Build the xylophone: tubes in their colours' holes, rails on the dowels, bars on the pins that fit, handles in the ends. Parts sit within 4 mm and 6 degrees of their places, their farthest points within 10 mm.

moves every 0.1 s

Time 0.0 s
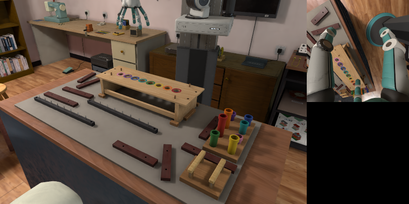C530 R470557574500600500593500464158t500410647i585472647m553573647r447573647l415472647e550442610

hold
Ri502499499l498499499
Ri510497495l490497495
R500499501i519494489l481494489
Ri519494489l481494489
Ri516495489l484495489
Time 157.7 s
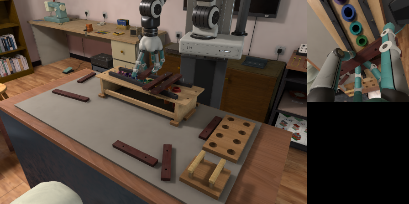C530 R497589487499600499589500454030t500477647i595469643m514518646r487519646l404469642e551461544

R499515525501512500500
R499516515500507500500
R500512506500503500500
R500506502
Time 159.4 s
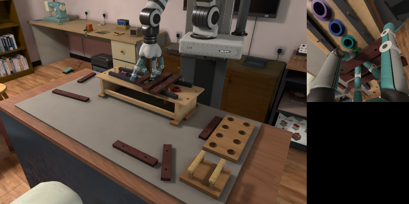C530 R497599493500600500582500442030t500477647i595469643m514518646r487518646l404469642e547463543

R501500501
hold
R500499501
hold
hold
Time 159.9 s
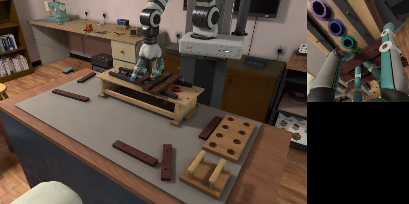C530 R497599493500600500582501442030t500477647i595469643m514518646r487518646l404469642e547463542

hold
R500502501r498492497
R500505501
R500506501
R501506500
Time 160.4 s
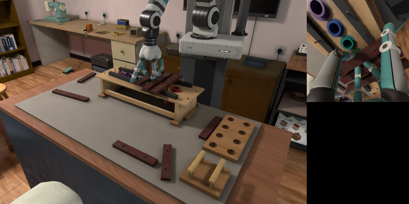C530 R497601493500600500582501442030t500477647i595469643m514518646r486518646l404469642e546463541

hold
R500500501
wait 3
R499499501t500507497i503499498m500495498r499496499
R499499502t500501500i501500500m500499500r501500500
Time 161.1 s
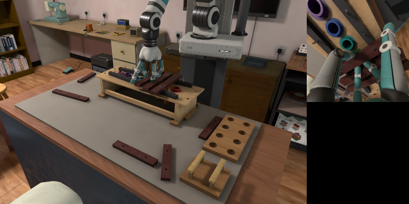C530 R497602493500600500582500442030t500476647i595469643m514518646r486518646l404469642e545464541

R499499502t500499500m501500500r499500500
Rt500499500m501500500r499500500
Rt500499500m501500500r499500500
Rt500498500m502501500r498501500l499500499
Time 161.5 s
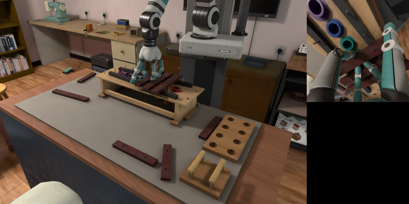C530 R496602493500600500582500442033t500475647i595469643m514520647r486520646l404469642e545464541

Rt500494500i504499497m505504500r496504500l496499497
R500497501t500495499i510497493m506506499r494506500l491497493
R500492501i513496491r494507500l489496492
R500486499500501500500i513496490m504505500l488496491
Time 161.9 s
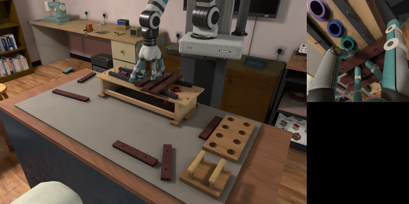C530 R496600493500600500582500442045t500470647i603467638m518524646r481525646l397467637e546463542

R499480493500504500500i509497492m500501501r500501501l491497493
R497478483500508500500i504498496r502498500l494498495
R495485471500514500500i504499496l497499497
R494494462500518500500i504499496m499499500r502498500
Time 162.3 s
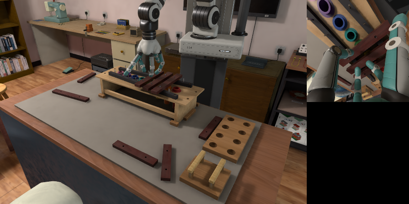C530 R495593486499600500574501432046t500470646i609465633m519525647r481525646l388464630e548463541

R493500458500519499500i504499496
R492502458500519500500i502499498l498499498
R493503459499518500500i502499498l497499497
R493503460499518500500
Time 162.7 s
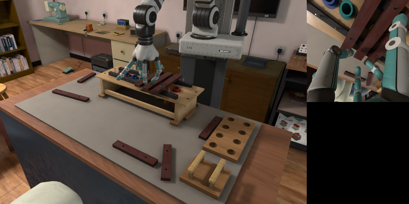C530 R492593467500600501552501414045t500470646i609465633m518525647r482524647l389464630e542469530

R493504460499519500500i504499496
R493506460499519500500
R494509460499519500500
R494511461499519500500
